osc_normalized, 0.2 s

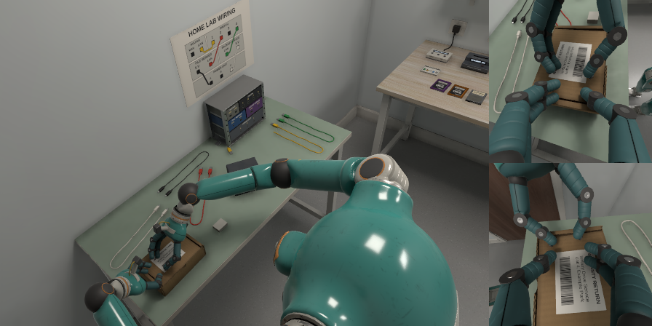R 561 114 78, 13 68 -72, 98 -19 0, 42, tips 0 -30 146, 12 29 147, -12 28 146. L 558 160 72, 15 -69 -71, -99 -5 -16, 31, tips 0 24 145, 12 -23 147, -12 -25 146. Base. Camera -73 433 1077, 44 -56 -70, -84 -54 -9

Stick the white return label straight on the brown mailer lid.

[-0.083, 0.014, 0.008, 0.000, 0.000, 0.000, 0.28, 0.000, 0.000, 0.000, 0.000, 0.000, 0.000, 0.000, 0.000, 0.000, 0.000, 0.000, 0.000, 0.000, 0.000, 0.000, 0.53, 0.000, 0.000, 0.000, 0.000, 0.000, 0.000, 0.000, 0.006, 0.003, 0.000, 0.000, 0.000]
